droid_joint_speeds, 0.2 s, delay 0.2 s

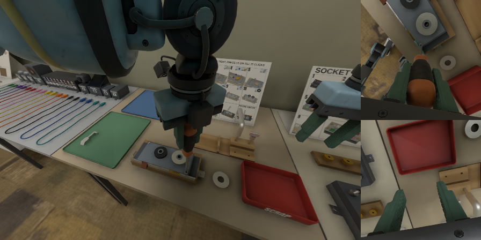R joints 137 68 -73 122 -67 113 -100, 387 -323 209, 0 0 -100, 35 94 0, 46. L joints 155 9 -94 99 -59 87 109, 399 -31 209, 1 -1 -100, 36 -93 1, 29. Torso joints 329. Base. Camera 223 -4 418, 76 -4 -65, -5 -100 0

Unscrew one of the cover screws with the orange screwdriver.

[0.00, 0.01, 0.00, 0.00, 0.00, 0.00, 0.00, 0.57, -0.30, -0.02, 0.33, -0.02, -0.24, 0.29, -1.80, 1.00, 0.000, 0.000, 0.000, 0.00]
